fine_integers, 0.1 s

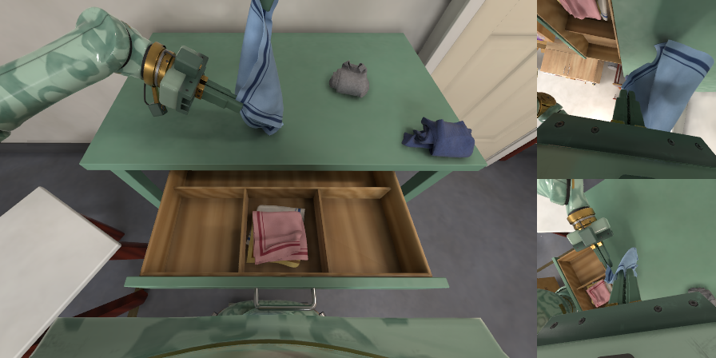R 588 1 1062, 13 41 -90, 96 -29 1, 2. L 537 63 916, -10 -88 -46, 99 -11 0, 2. Base. Head 0 60. Camera 213 0 1186, 50 0 -87, 0 -100 0
58772,142,106177,-22710,-16910,-5257,192,53652,6291,91565,16533,14795,-9994,185,0,0,0,10,10469

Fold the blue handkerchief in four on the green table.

57592,-90,106068,-22787,-17806,-4784,14,53317,8395,93665,17324,15712,-8894,0,2,-1,0,11,10464
